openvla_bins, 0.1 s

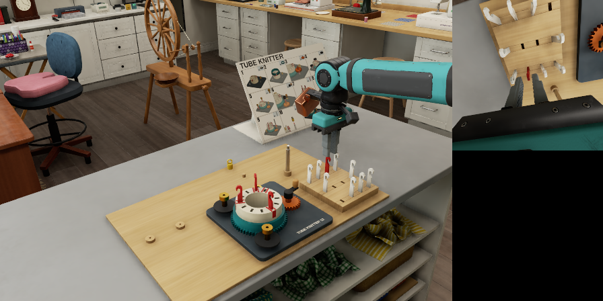R 294 1 1186, 5 89 46, -81 30 -49, 19. Camera 674, -5 -88 -46

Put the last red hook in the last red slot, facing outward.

128 130 129 128 128 128 44
